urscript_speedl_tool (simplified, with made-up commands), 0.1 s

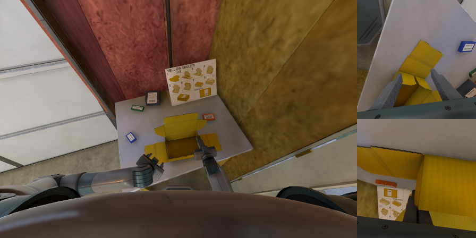R 137 839 383, -17 42 89, -98 0 -19, 2. L -131 780 218, 2 88 48, -79 -28 54, 76. Base. Head 0 57. Camera 894, 0 84 54, 100 0 0

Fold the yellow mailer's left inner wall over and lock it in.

right: speedl(in_tool([0.000, 0.000, 0.000, 0.00, 0.00, 0.00]), a=5)
right: rq_move(255)
left: speedl(in_tool([0.073, 0.025, 0.000, -0.37, -0.17, -0.58]), a=5)
left: rq_move(104)
set_base([0.000, 0.000, 0.00])
set_head([0.00, 0.00])
